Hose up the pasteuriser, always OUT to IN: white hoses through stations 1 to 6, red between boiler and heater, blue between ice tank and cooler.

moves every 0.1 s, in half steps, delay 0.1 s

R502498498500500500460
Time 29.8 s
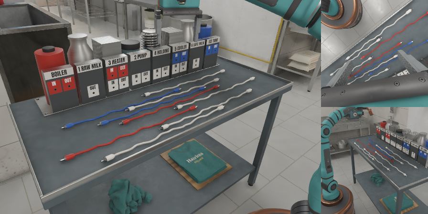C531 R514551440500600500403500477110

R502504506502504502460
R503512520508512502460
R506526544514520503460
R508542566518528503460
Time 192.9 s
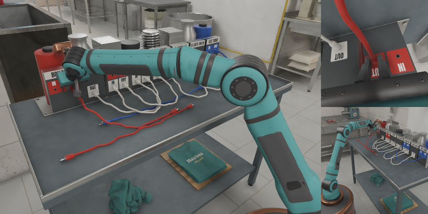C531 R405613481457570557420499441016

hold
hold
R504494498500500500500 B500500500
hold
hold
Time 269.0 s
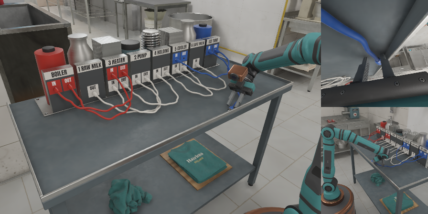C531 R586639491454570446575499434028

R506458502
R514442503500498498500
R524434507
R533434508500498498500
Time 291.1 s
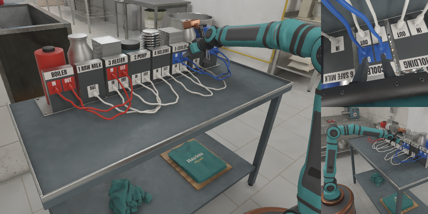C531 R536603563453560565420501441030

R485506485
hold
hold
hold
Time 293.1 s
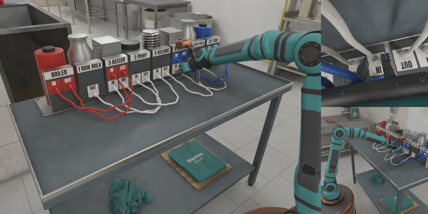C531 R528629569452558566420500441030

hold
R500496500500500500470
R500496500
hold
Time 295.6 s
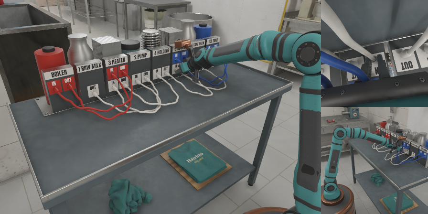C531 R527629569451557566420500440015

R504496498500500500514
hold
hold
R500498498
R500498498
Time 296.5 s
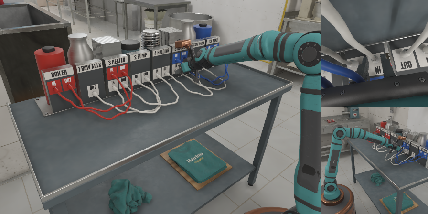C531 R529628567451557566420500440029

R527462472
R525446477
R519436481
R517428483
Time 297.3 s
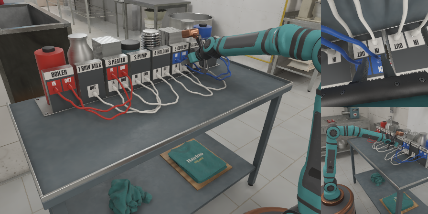C531 R536610560451557566420500440033

R518430467494500494500
R518432465492500492510
R518434463487500491500
R520434461487500489506
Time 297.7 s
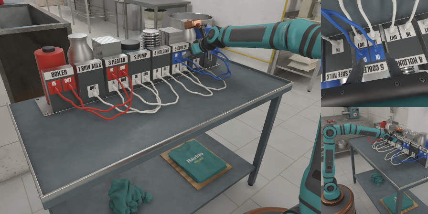C531 R539598554453562564420501440050

R522442457487500489500
R523450449487500491505
R525454443490500493500
R525458441492500492505
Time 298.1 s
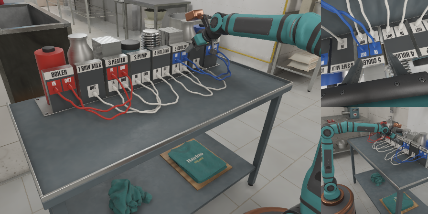C531 R542589547457569558420501440061

R525460441492500492500
R525460441492500494500
R527460440494500496500
R527460438496500496503
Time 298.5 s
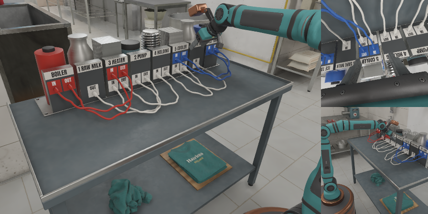C531 R546582536460574555420501440066

R525462443496500496500
R521466447
R520470455
R516474459
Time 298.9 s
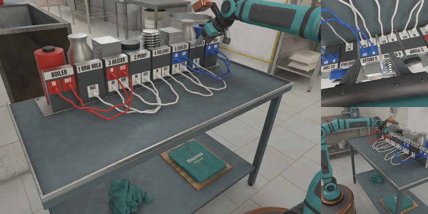C531 R550576527462575553420501440069

R512480471
hold
hold
hold
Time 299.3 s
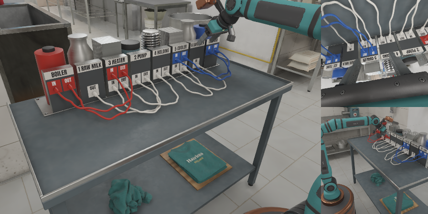C531 R552573522462576553420501440069

hold
hold
hold
hold
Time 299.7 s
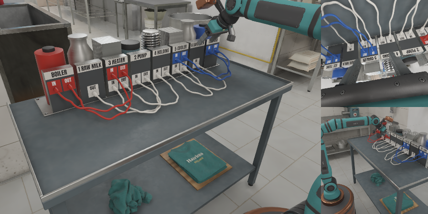C531 R552573523462576553420501440069

hold
hold
hold
hold
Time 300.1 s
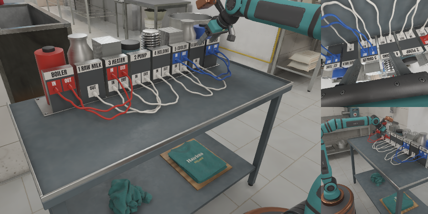C531 R552573523462576553420501440069

done
